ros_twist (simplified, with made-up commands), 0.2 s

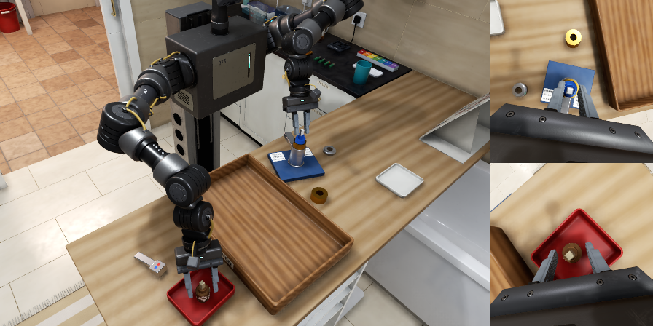R 636 -577 892, 37 -21 -91, -49 -87 0, 53. L 474 -2 1018, 38 -17 -91, -48 -88 -4, 26. Base. Camera 999 -842 1728, -51 54 -67, 70 71 5

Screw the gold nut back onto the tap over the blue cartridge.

right_twist: {linear: {x: 0.000, y: -0.002, z: 0.048}, angular: {x: 0.00, y: 0.00, z: 0.00}}
right_gripper: {position: 0.080}
left_twist: {linear: {x: 0.000, y: 0.000, z: 0.000}, angular: {x: 0.00, y: 0.00, z: 0.00}}
left_gripper: {position: 0.026}
cmd_vel: {linear: {x: 0.000, y: 0.000}, angular: {z: 0.00}}
